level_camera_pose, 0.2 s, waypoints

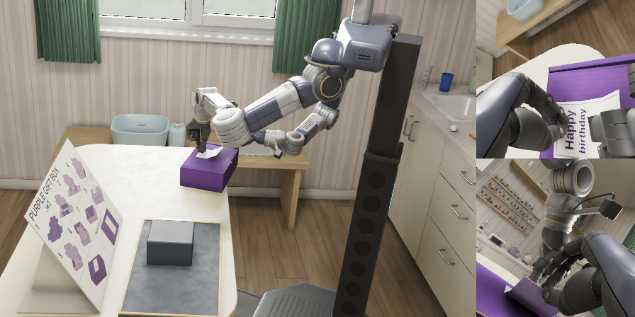R 14 769 1772, -84 52 14, -53 -85 3, 14, tips 15 32 124, 24 61 125, 7 62 125, -10 40 66, -22 39 59. L -70 819 1798, 5 99 -15, 31 -16 -94, 0, tips 14 -40 124, 23 -48 125, 6 -49 124, -10 -42 60, -22 -40 55. Base. Camera 1747, 3 43 90, 100 -7 0
R504692693416552514447415503014t500500500i500500500m500500500r500500500l500500500 L483705699505599485531484406000t500500500i500500500m500500500r500500500l500500500 B500500500

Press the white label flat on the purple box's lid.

R504692693416552514448415503015i500499500r500500499l501501499 L483706699505599484531483407000t499496499i500498500m500501500l501500499
